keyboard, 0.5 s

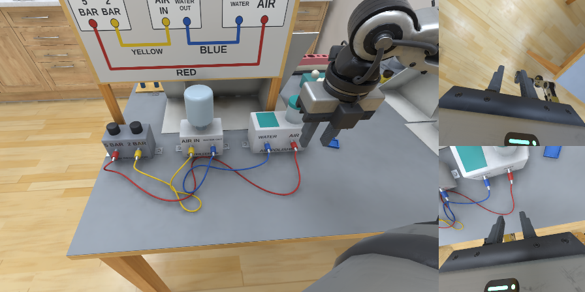R 189 290 298, -1 99 10, 100 0 7, 33. L -533 268 83, -5 99 9, 89 0 46, 33. Base. Head -27 46. Camera 1289, 0 72 69, 100 0 0

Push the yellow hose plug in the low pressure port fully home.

esc
